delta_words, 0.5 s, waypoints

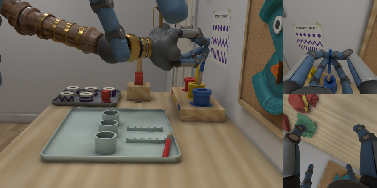R -71 26 297, 28 93 -24, 41 11 90, 195, tips 0 -110 179, 109 0 179, 0 109 179, -109 0 179. L 184 75 928, 91 0 41, 29 -70 -65, 12, tips 0 16 177, 14 -1 176, 1 -16 176, -16 1 176. Base. Camera 296, 1 24 97, 100 -2 0

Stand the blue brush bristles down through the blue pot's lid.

R right 0t500500500i500500500m500500500r500500500 L left 2 down 29 tipnear 1 tipright 7 close 3t500499499i498501499m499502499r502499499 B500500500
